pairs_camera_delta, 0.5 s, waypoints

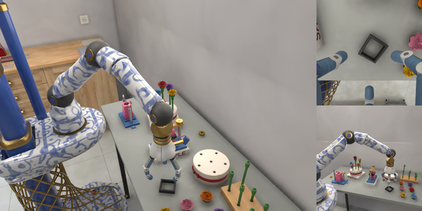R 19 240 841, 4 85 52, -12 53 -84, 84, tips 0 -50 146, 43 25 147, -43 25 146. Base. Camera 735, -5 -85 -53

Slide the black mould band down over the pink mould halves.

position x=+13 y=+37 z=+12 rotation rx=-0.1 ry=+2.4 rz=+0.4 grip=+1 thumb thumb_x=+0 thumb_y=+0 thumb_z=+0 index index_x=+1 index_y=+1 index_z=+0 middle middle_x=+1 middle_y=+0 middle_z=+0
